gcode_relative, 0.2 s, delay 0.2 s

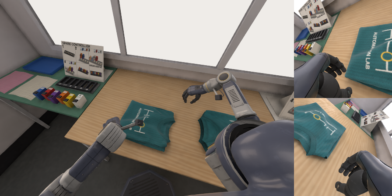R 440 -429 905, 3 5 -100, 58 81 6, 22, tips 15 28 125, 21 65 126, 4 65 126, -12 66 122, -28 68 109. L 374 34 918, -1 0 -100, -99 -12 1, 39, tips 15 -20 124, 21 -74 125, 4 -74 126, -13 -74 122, -28 -76 109. Base. Camera 107 -27 1455, 62 -21 -76, -32 -95 0

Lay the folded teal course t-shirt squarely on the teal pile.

T1 G91 G1 X15.1 Y27.0 Z1.0 A-0.4 B0.3 C-0.1 S25.3
T1 M100 (ring) 0.0 1.5 0.0
T2 G91 G1 X4.5 Y1.8 Z-4.8 A-0.3 B0.8 C3.2 S39.1
